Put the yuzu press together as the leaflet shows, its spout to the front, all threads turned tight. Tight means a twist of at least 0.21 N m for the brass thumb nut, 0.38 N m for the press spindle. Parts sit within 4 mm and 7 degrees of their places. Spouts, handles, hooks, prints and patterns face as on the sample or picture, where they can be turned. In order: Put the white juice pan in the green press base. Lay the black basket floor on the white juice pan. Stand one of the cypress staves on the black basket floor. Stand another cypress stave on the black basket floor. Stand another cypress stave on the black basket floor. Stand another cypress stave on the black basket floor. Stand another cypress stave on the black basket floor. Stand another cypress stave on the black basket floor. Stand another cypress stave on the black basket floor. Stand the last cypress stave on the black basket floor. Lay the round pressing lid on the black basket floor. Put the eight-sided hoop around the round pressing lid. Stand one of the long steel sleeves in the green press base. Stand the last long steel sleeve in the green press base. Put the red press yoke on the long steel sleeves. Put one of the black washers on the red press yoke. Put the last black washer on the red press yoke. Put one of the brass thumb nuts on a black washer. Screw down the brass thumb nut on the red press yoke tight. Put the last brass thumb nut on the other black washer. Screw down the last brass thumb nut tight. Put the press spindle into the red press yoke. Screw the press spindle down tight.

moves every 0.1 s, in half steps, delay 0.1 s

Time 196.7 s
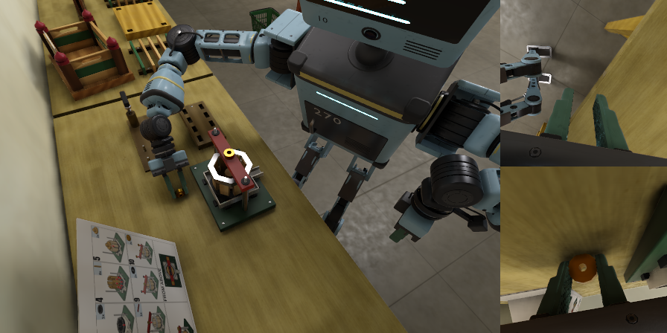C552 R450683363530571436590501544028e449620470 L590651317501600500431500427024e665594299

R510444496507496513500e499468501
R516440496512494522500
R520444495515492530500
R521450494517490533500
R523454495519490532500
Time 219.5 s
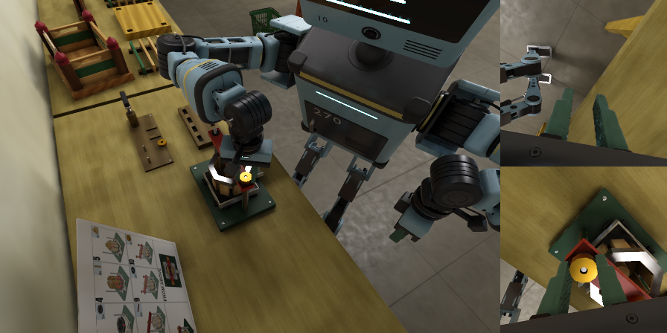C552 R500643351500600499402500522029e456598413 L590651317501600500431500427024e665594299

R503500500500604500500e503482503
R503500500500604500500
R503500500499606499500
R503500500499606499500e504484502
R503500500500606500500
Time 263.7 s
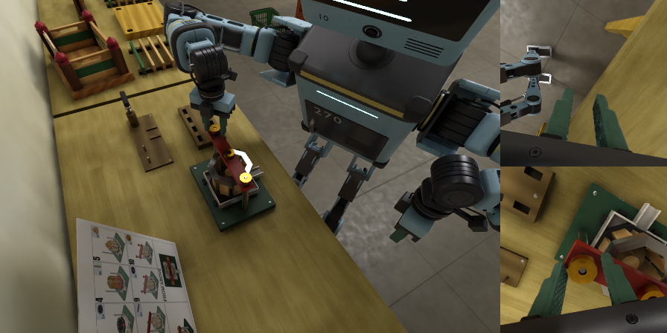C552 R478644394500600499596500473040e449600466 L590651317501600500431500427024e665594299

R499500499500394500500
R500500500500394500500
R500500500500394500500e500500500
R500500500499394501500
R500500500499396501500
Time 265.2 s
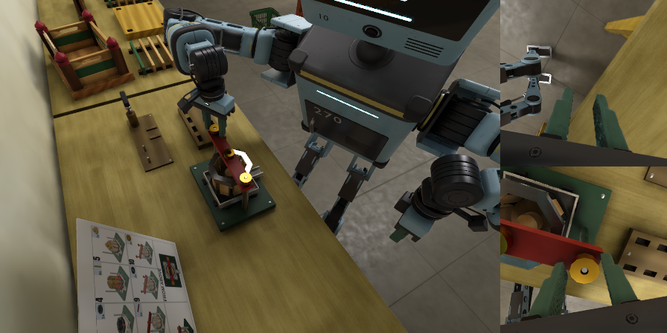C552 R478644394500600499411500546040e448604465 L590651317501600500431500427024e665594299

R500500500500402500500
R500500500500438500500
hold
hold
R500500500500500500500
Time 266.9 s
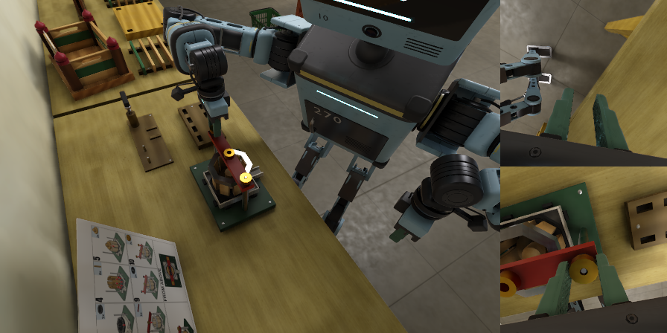C552 R477644394500600499467501595030e448603465 L590651317501600500431500427024e665594299

R503500500500604500500
R503500500499606499500e503494500
R501500499499606499500
R501500499500606500500
R501500499500606500500
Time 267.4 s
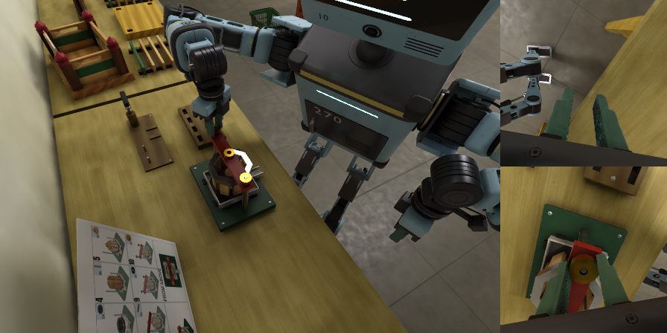C552 R478644395500600499560501580030e449602465 L590651317501600500431500427024e665594299

R501500499499606499500e503492503
R501500499499604499500
R501500499500604500500
R501500499500606500500
R501500499500606500500e501492501
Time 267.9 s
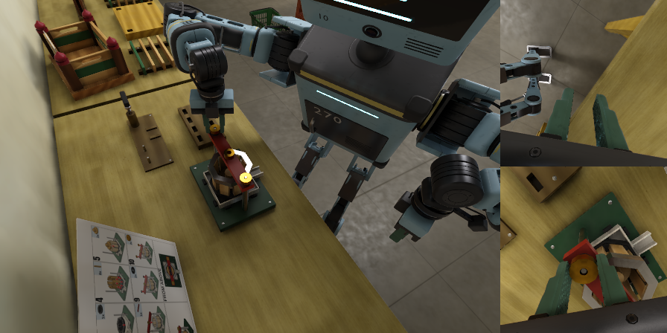C552 R478644395500600499599500485030e449601466 L590651317501600500431500427024e665594299

R501500499500606500500
R500500497500606500500
R500500497500606500500
R500500497500606500500e501490501
R499500499500606500500
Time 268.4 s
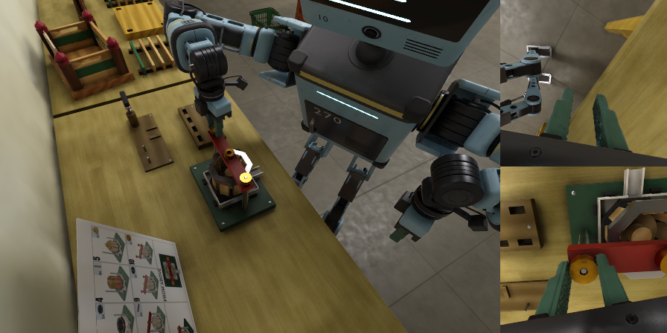C552 R478644394500600499551500414030e449600466 L590651317500600500431500427024e665594299

R499500499500606500500
R500500500500606500500
R500500500500596500510
R500500500500546500500e501494501
R500500500500488500500
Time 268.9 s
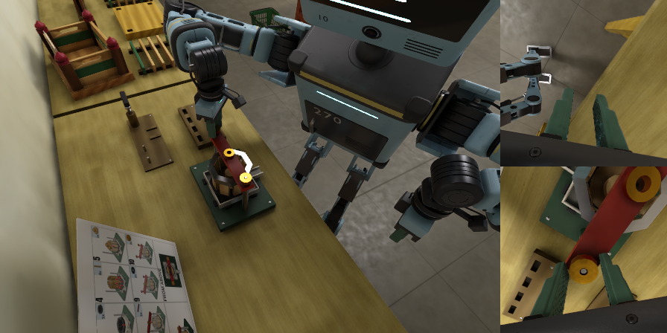C552 R478644394500600499464499407040e449598466 L590651317501600500431500427024e665594299

R500500500499438501500
R500502500500406500500
R500500500500392500500e500502500
R500500500500390500500
R500500500500388500500
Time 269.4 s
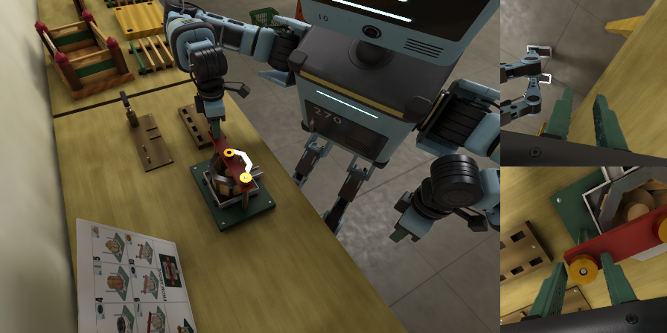C552 R478644394500600499534499406040e449599466 L590651317501600500431500427024e665594299

R500500500500388500500
R500500500500390500500e500500500
R500500500500390500500
R500500500499388501500
R500500500499388501500
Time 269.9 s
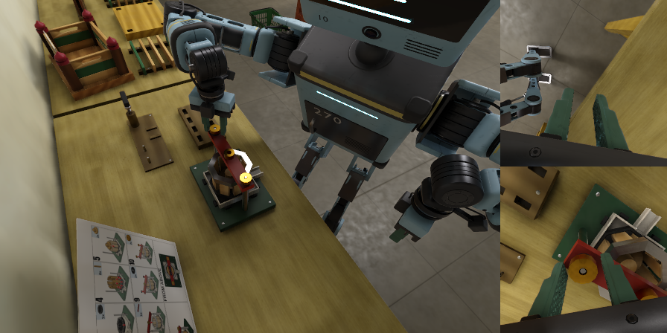C552 R478644394500600499600500491040e449600466 L590651317500600500431500427024e665594299

R500500500501390501500e499502496
R499500499501390501500
R500500500500388500500
R500502500500388500500e500502500
R500500500500390500500
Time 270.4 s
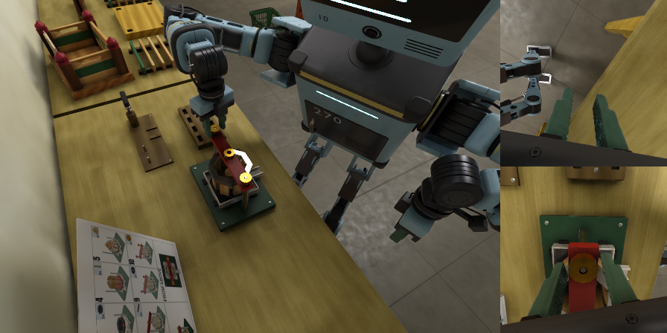C552 R478644394500600499567501574040e449602465 L590651317501600500431500427024e665594299

R500500500500390500500
R500500500500390500500
R500500500499396501500e501500499
R500500500499434501500
R500500500500476500500
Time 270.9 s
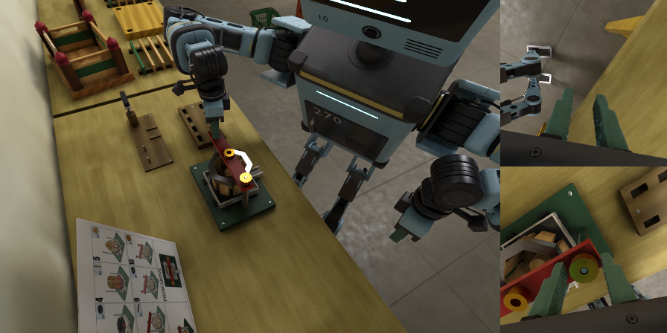C552 R478644394500600499474501597040e449602465 L590651317501600500431500427024e665594299

hold
hold
R500500500500516500460
R500500500500536500500
R500500500500568500500
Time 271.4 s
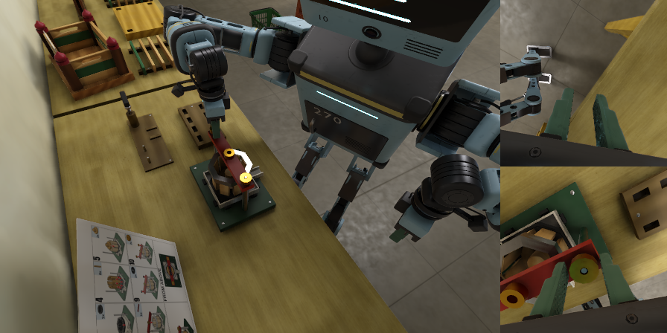C552 R478645394500600499481501598031e449602465 L590651317501600500431500427024e665594299

R500500500500596500500
R500500500500608500500e501494501
R500500500500610500500
R500500500500612500500
R500500500500612500500e501492501
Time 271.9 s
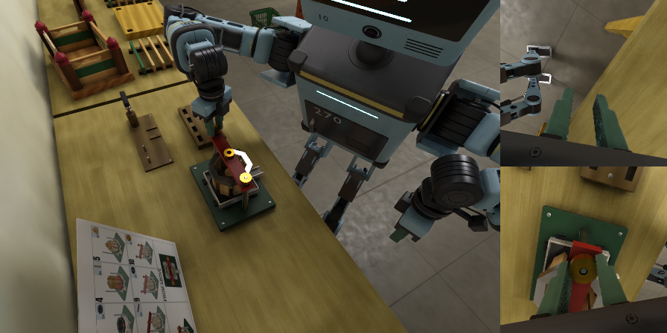C552 R478645394500600499565501576028e449602465 L590651317501600500431500427024e665594299

R500498500500610500500
R500498500500610500500
R500498500500610500500
R501498499500612500500e500494503
R501498499500612500500
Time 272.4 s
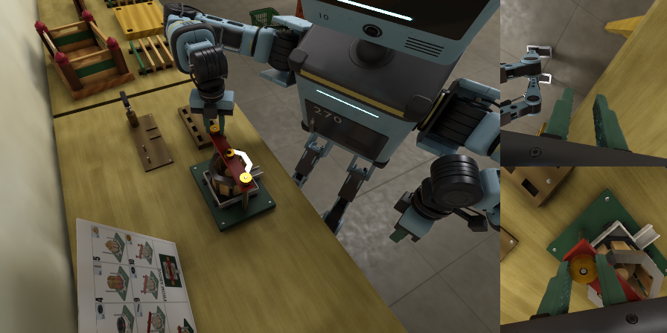C552 R478645394500600499596500474028e449600466 L590651317501600500431500427024e665594299

R501498499499610499500e503490503
R500498500499610499500
R500498500500612500500
R501498499500612500500
R501498499500610500500e500494503
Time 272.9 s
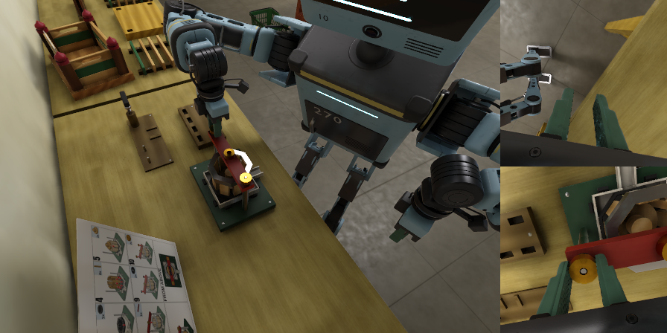C552 R478645394500600499537499407028e449599466 L590651317501600500431500427024e665594299

R501498499500610500500
R501498499500604500500
R501498499500566500500e501492501
hold
hold
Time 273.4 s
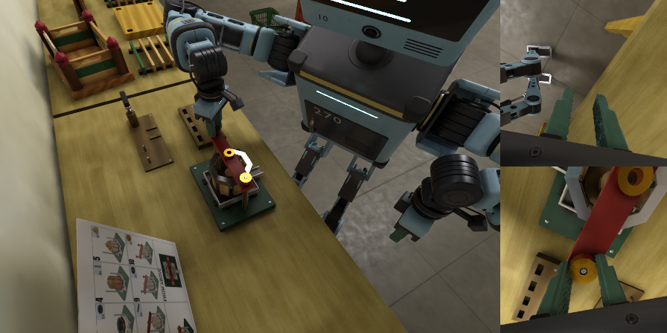C552 R478645394500600499459499409028e450598466 L590651317501600500431500427024e665594299

hold
R501498499500484500512
R501498499500464500500
R500498500500434500500
R500500500500408500500
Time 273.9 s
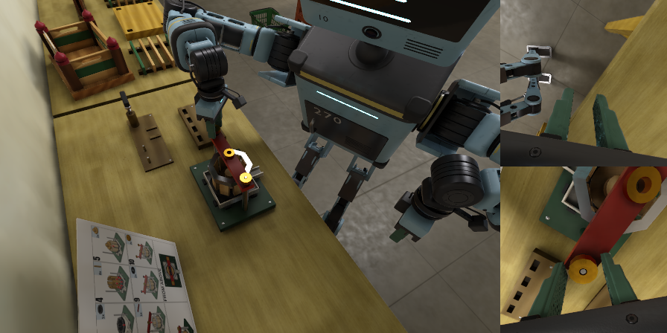C552 R478644394500600499484499401040e449598466 L590651317500600500431500427024e665594299

R500502500500398500500e498502504
R500502500500396500500
R500500500500394500500
R500500500500394500500
R499500501500394500500e500504500
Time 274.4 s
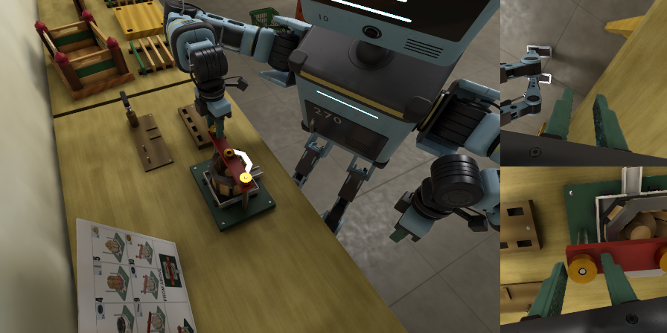C552 R478644394500600499565499424040e449599466 L590651317501600500431500427024e665594299

R499500501500394500500
R500500500500394500500
R501500499500394500500e499502499
R500500500500394500500
R500500500499394501500
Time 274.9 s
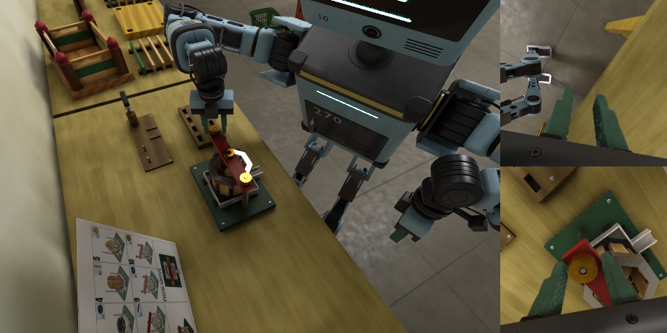C552 R478644394500600499599500512040e449601466 L590651317500600500431500427024e665594299

R500500500499394501500
R500500500501394501500e499500499
R500500500501394501500
R500500500500394500500 L500500500
R500500500500394500500
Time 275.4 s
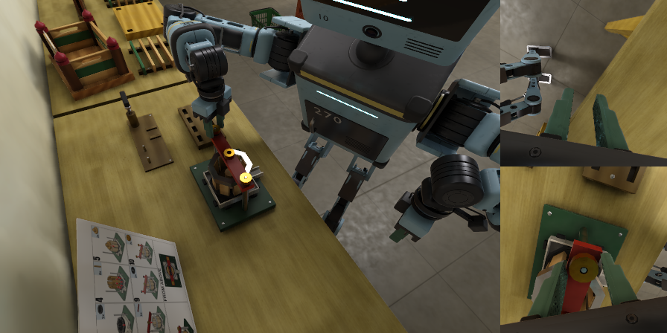C552 R478644394500600499536501593040e449602465 L590651317501600500431500427024e665594299

R500500500500396500500e500500500
R500500500500396500500
R500500500500394500500
R500500500500394500500
R500500500499394501500e501500499
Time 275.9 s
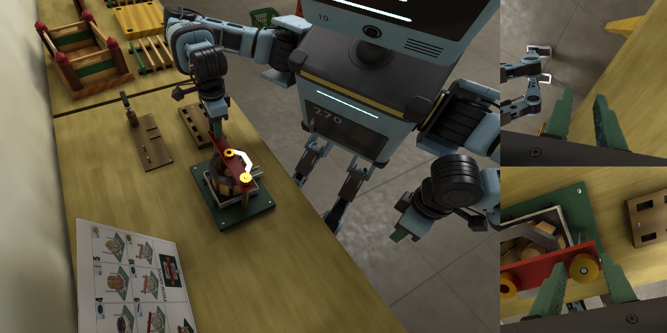C552 R478644394500600499443501582040e448604465 L590651317501600500431500427024e665594299

R500500500500394500500
R500500500500394500500
R500500500500394500500
R500500500500402500500e501500504
R500500500500438500500
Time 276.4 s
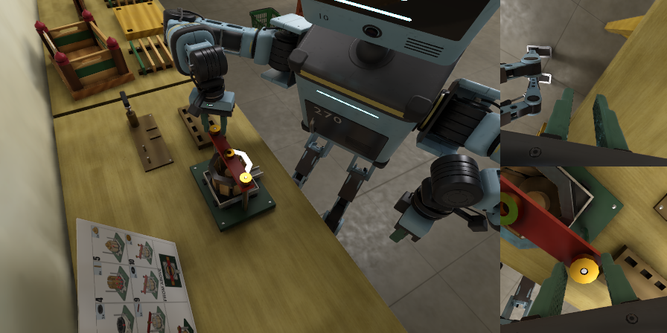C552 R478644394500600499400500508040e448604465 L590651317501600500431500427024e665594299

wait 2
R500500500500500500500
hold
R500500500500502500460
R500500500500516500500
R500500500500534500500
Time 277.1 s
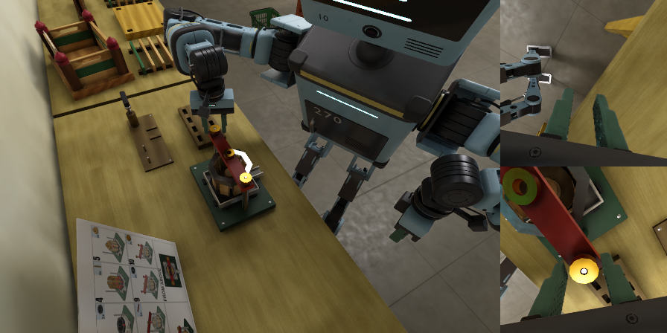C552 R478644394500600499400500491034e448604465 L590651317501600500431500427024e665594299

R500500500500564500500
R500500500500592500500
R500500500500604500500e501494501
R501500501500606500500
R503500500500606500500
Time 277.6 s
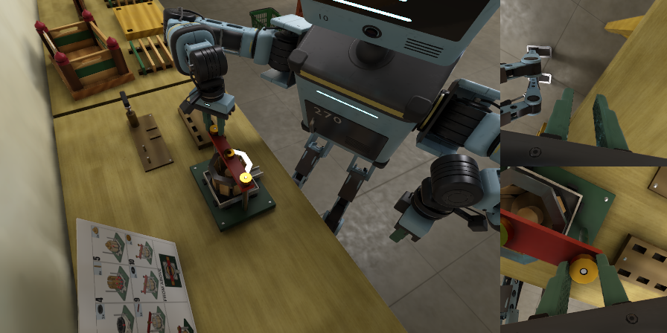C552 R478644394500600499415500552030e448604465 L590651317501600500431500427024e665594299

R503500500500604500500e500496503
R503500500499604499500
R503500500499606499500
R501500499499606499500e503492500
R501500499499606499500
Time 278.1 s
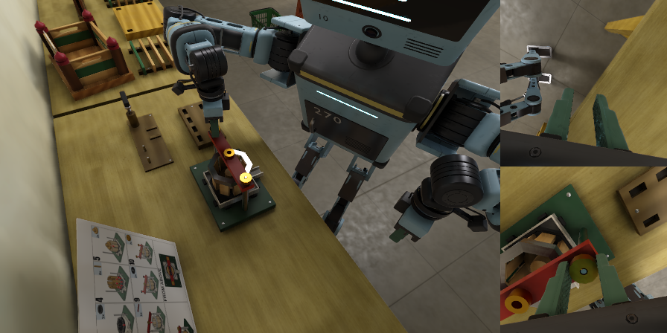C552 R478645394500600499496501600030e449603465 L590651317501600500431500427024e665594299

R501500499499606499500
R501500499500606500500
R501500499500606500500e501492501
R501500499500604500500
R501500499499604499500
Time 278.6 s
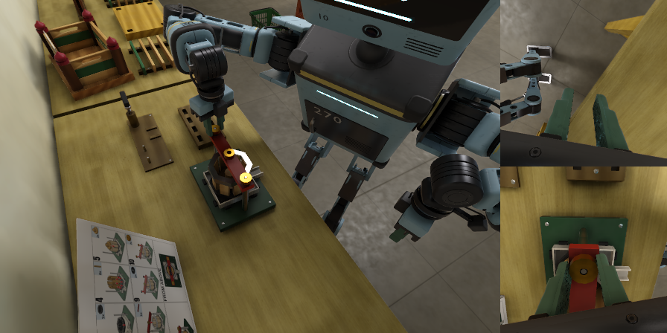C552 R478645395500600499586501551030e449601465 L590651317501600500431500427024e665594299

R501500499499606499500
R501500499500606500500e501490501
R501498499500606500500
R501498499500606500500
R501498499500606500500
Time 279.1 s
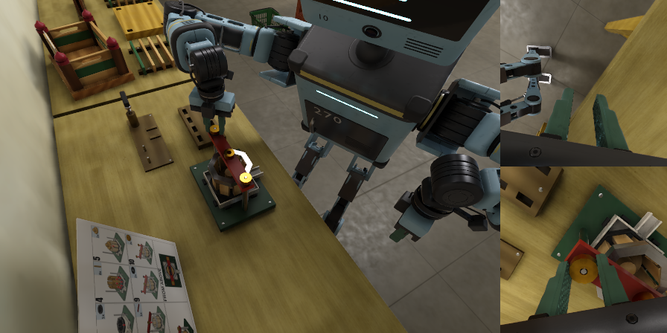C552 R478645395500600499590500457030e449600466 L590651317501600500431500427024e665594299

R501498499500606500500e500494503
R501498499500606500500
R501498499500606500500
R500498500500606500500e501492504
R500498500500606500500
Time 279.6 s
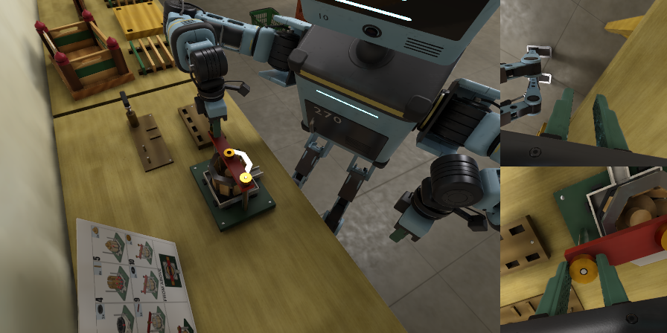C552 R478645394500600499514499401030e449598466 L590651317501600500431500427024e665594299

R500498500500594500510
R500500500500546500500
R500502500500490500500
R500502500500438500500
R500500500500404500500e500502500
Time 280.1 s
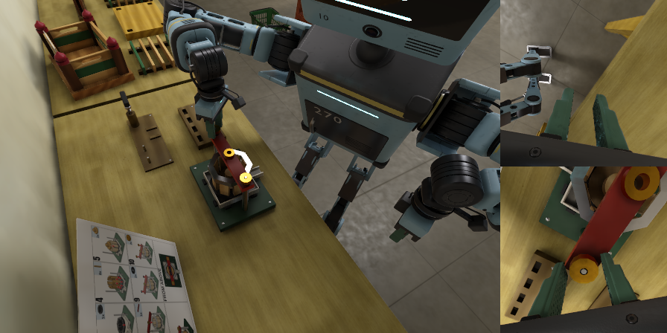C552 R478645394500600499470499405040e449598466 L590651317501600500431500427024e665594299

R500500500500392500500
R500500500500390500500
R500500500500388500500e500502497
R500500500500388500500
R500500500500390500500
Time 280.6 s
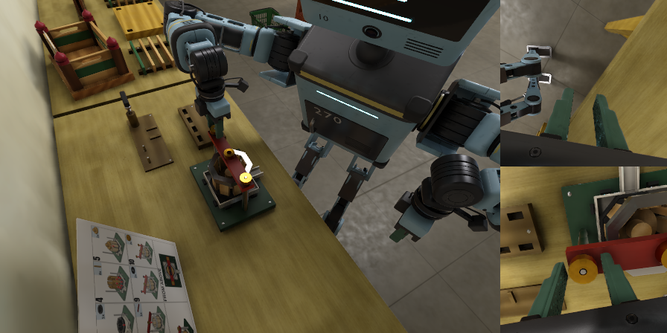C552 R478645394500600499561499421040e449599466 L590651317500600500431500427024e665594299

R500500500500390500500
R500500500500390500500e500500500
R500500500500390500500
R500500500499390501500
R500500500499388501500
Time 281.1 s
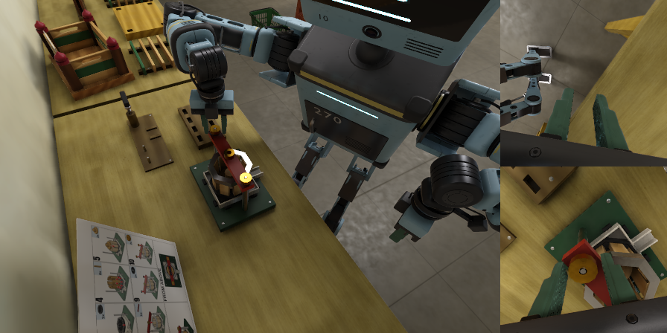C552 R478645394500600499599500511040e449600466 L590651317501600500431500427024e665594299

R500500500500388500500e500500500
R500500500501390501500
R500500500501390501500
R500500500500390500500
R500500500500388500500e500502500
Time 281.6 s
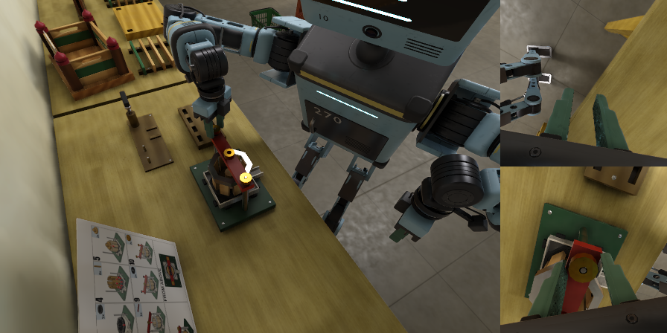C552 R478645394500600499542501591040e449602465 L590651317500600500431500427024e665594299

R500500500500396500500
R500500500500434500500
hold
hold
hold
